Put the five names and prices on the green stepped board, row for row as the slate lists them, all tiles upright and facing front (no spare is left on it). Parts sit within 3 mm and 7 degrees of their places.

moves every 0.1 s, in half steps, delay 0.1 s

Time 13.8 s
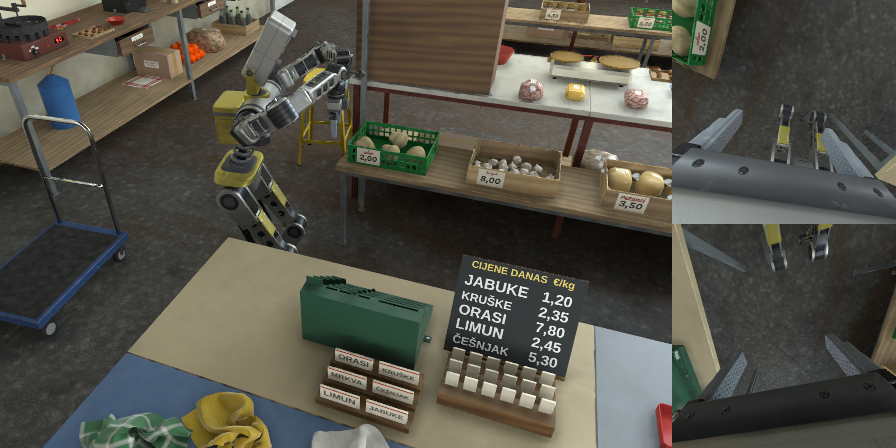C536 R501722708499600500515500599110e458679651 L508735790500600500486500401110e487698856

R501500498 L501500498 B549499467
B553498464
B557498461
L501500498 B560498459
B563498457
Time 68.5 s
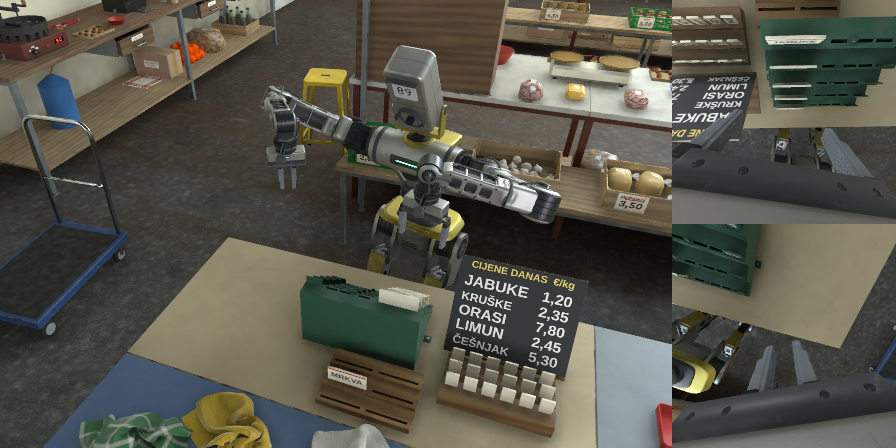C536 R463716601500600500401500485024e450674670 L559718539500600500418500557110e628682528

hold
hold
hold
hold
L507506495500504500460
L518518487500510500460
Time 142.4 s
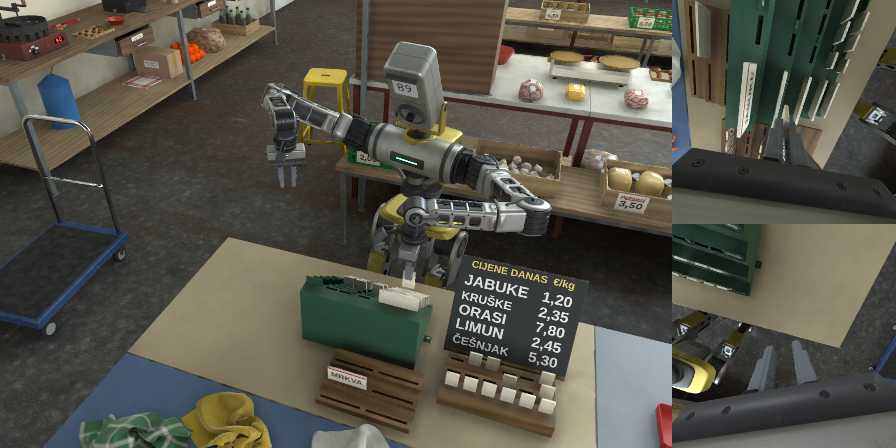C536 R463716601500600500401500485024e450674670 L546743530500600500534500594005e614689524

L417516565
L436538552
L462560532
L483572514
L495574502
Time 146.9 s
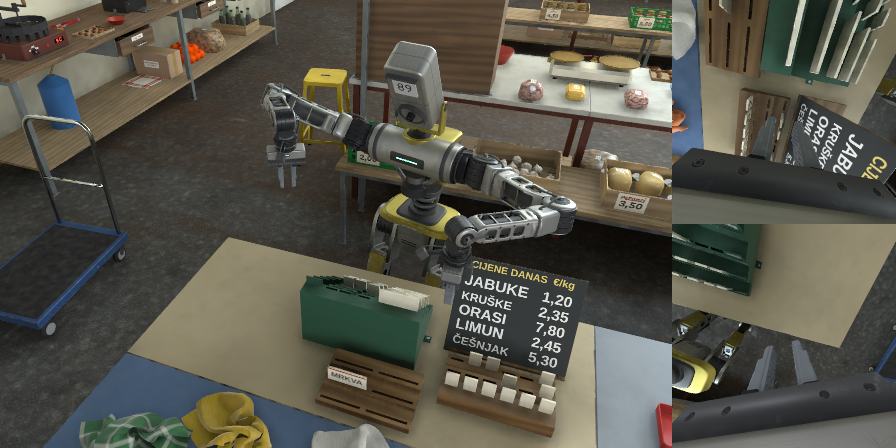C536 R463716601500600500401500485024e450674670 L579742499500600500535500594024e644695531

L591516420
L590544421
L588574420e511516506
L589602419e500520500
L588616420e487528491
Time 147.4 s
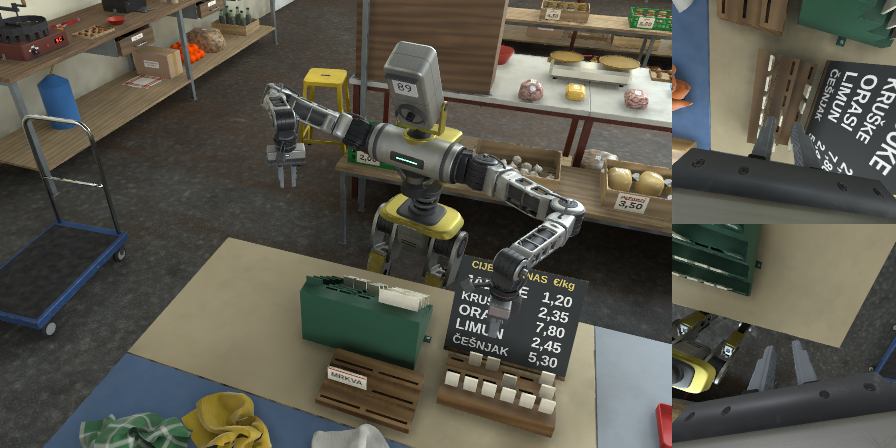C536 R463716601500600500401500485024e450674670 L604754477500600501535499594024e648699533

L583614426e469532481
L572600434
L547570455
L522538476
L506514489
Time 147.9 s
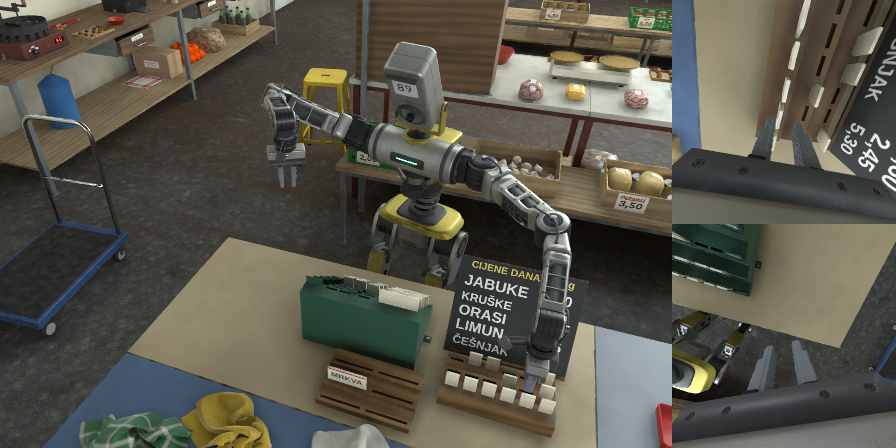C536 R463716601500600500401500485024e450674670 L622779461500600501535499594024e639707529

hold
hold
L498500499
hold
L498510499
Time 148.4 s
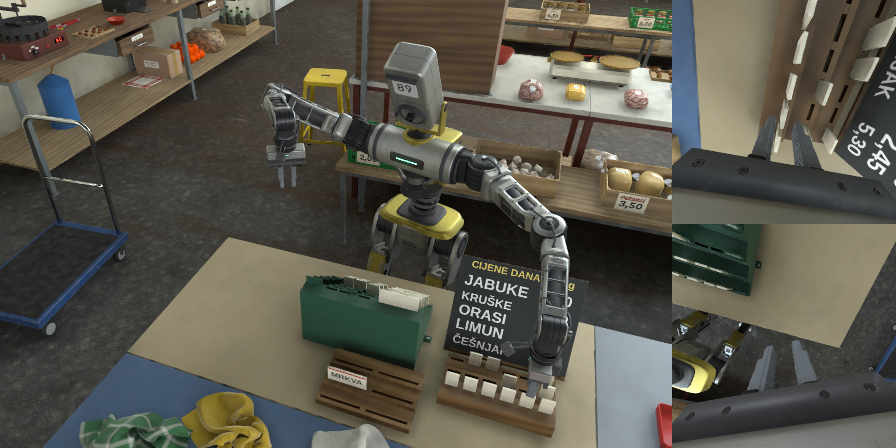C536 R463716601500600500401500485024e450674670 L623779460500600500535500594024e639708529

L498528499
L498540499
L500540500
L500532500
L500520500
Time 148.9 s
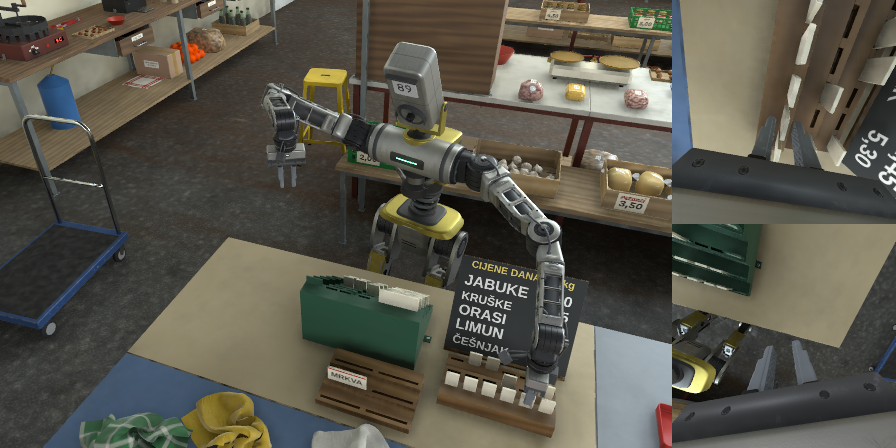C536 R463716601500600500401500485024e450674670 L622788460500600500535500594024e636712528

L501508498500500500476
L500502500
hold
hold
hold
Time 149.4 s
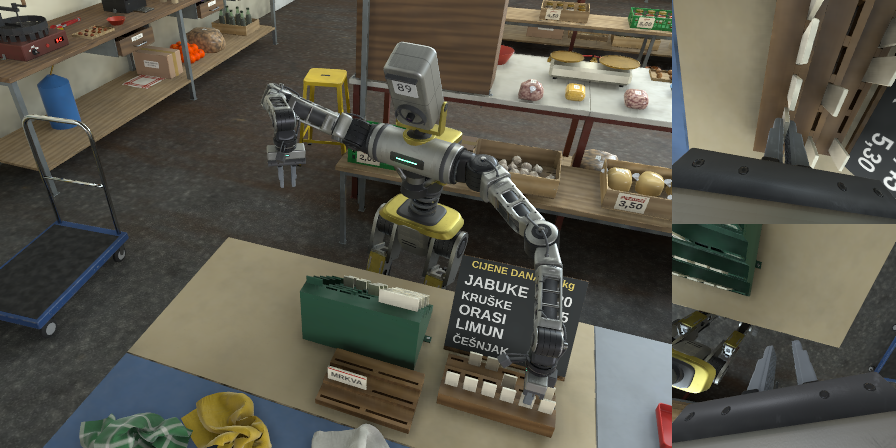C536 R463716601500600500401500485024e450674670 L623789460500600500535500594005e635713528

L500496500
L500490500
L500484500
L500462500
L500428500
L499400502
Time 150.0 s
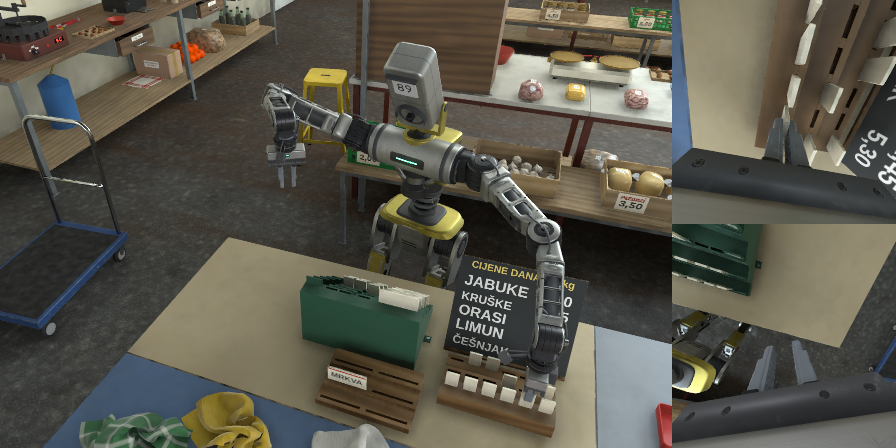C536 R463716601500600500401500485024e450674670 L622785460500600500535500594005e637710528

L499384502e523452508
L490378510e519448510
L471378525
L447382544
L424386561
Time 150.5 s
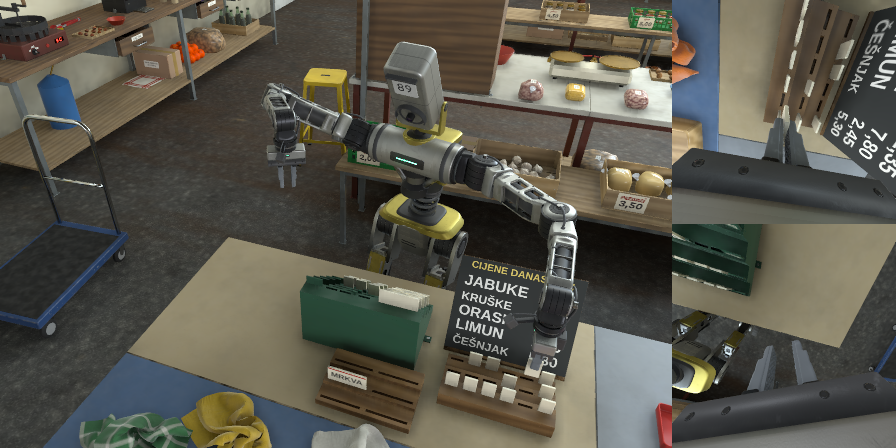C536 R463716601500600500401500485024e450674670 L618751464500600500535500594005e645696532

L411408572
L406440577
L405470579e496486500
L404490578e488488496
L402500577e480488491
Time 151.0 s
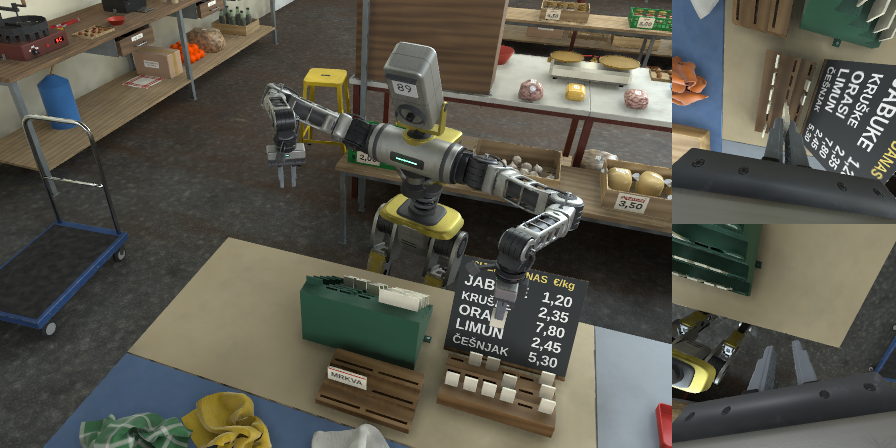C536 R463716601500600500401500485024e450674670 L597733482500600499535500594005e646692533

L401504578e471490487
L403502579
L405502579
L406502577
L406500577
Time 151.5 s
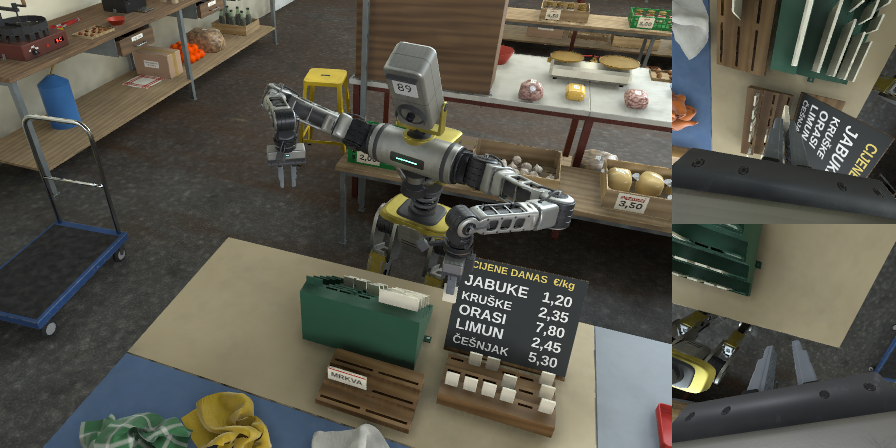C536 R463716601500600500401500485024e450674670 L568733505500600500535500594005e634689528

L406500577e433480485
L406500577e421478487
L406500577e414482490
L406502577e412484496
L406500577
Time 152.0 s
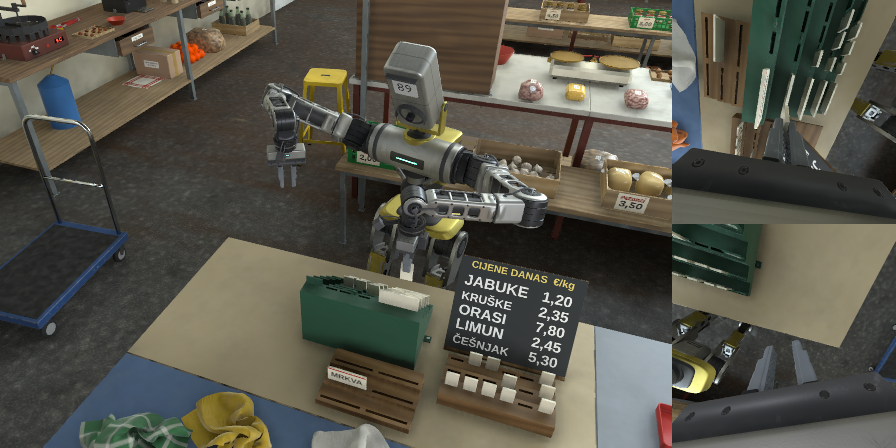C536 R463716601500600500401500485024e450674670 L543733526500600500535500594005e612684525

L406500577
L411512572
L418530567e412502516
L436558552e429516514
L462592529e457538504
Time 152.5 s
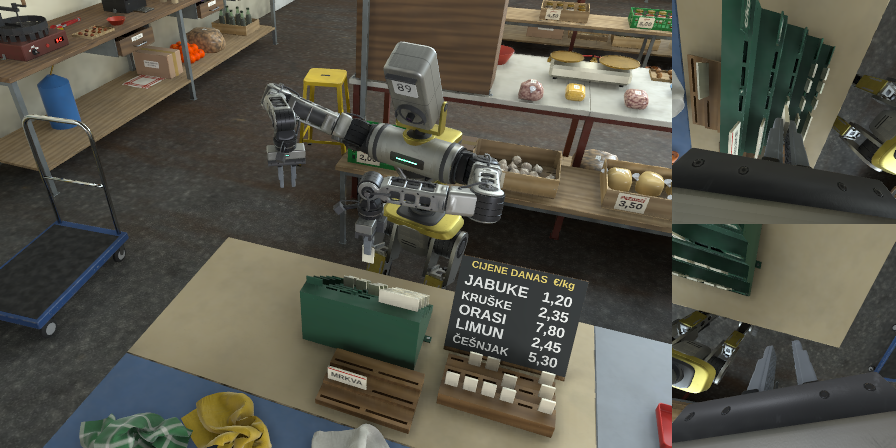C536 R463716601500600500401500485024e450674670 L521736544501600500535500594005e591683527

L484608512e477552497
L496606503e489552494
L499584502
L500552500
L501522498
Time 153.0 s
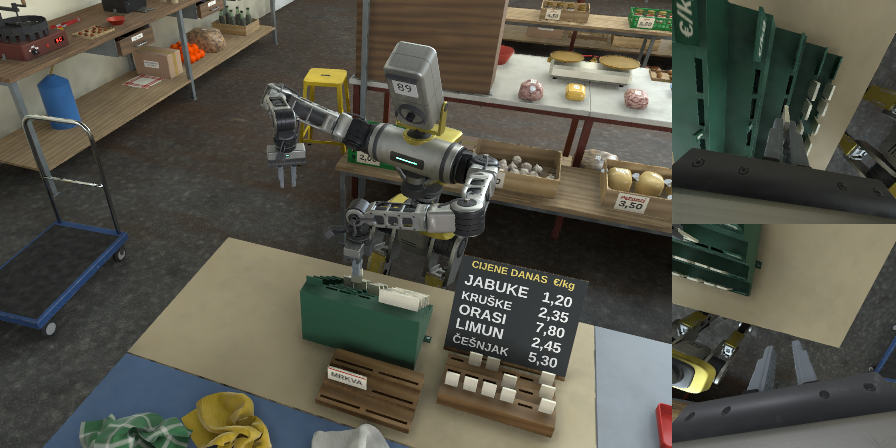C536 R463716601500600500401500485024e450674670 L516761549500600500535500594005e584695527

L501506498
hold
hold
L500512500
L500524500
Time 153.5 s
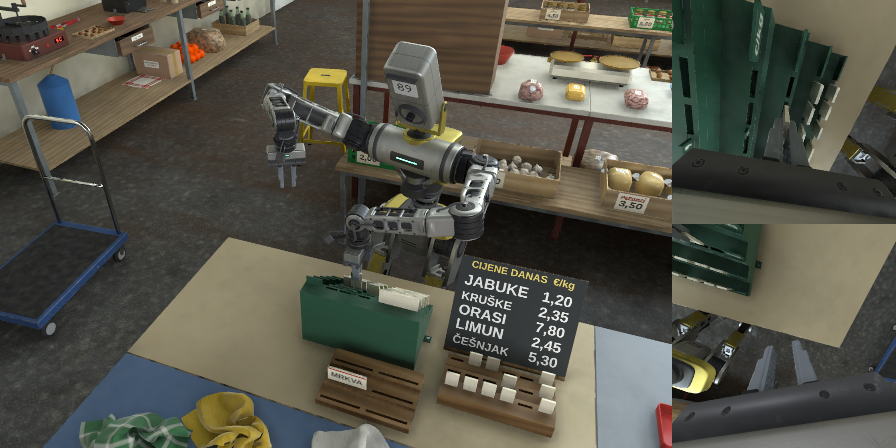C536 R463716601500600500401500485024e450674670 L516765549500600500535500594005e583696527

L502526501
L500520500
L500518500
L500518500
L500514500
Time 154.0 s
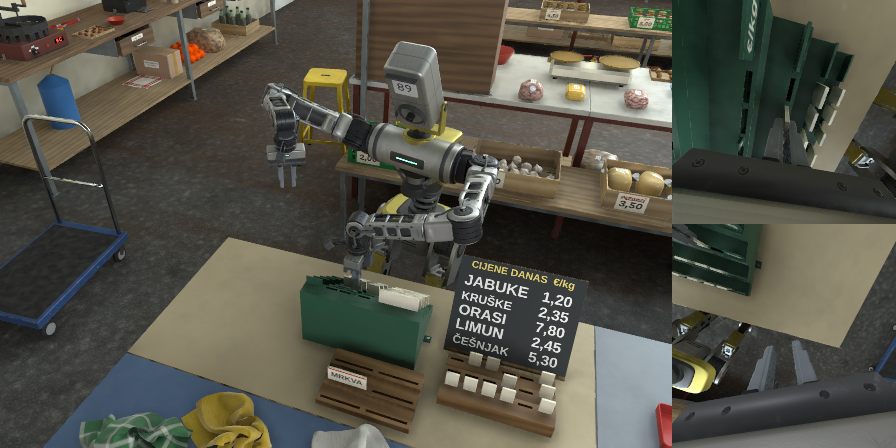C536 R463716601500600500401500485024e450674670 L516771549500600500535500594005e583700527

L500510500
hold
hold
L500502500500500500519
hold
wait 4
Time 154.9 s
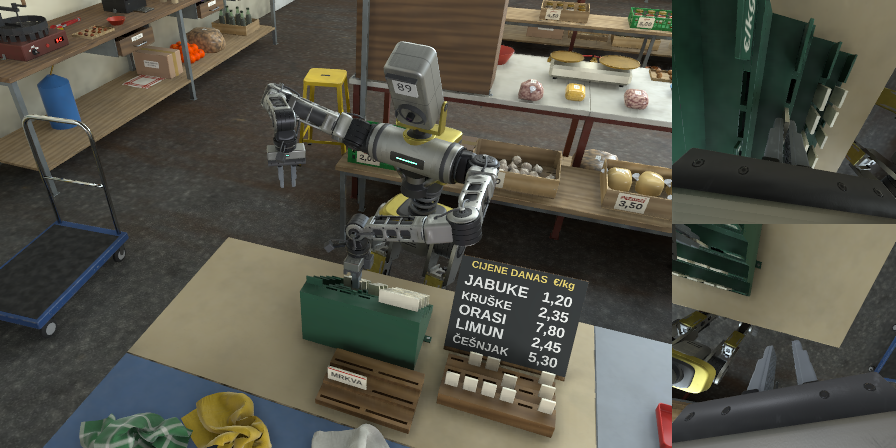C536 R463716601500600500401500485024e450674670 L516772549500600500535500594007e583701527

hold
hold
L500498500
L500490500
L501476498
L501444498e507464499
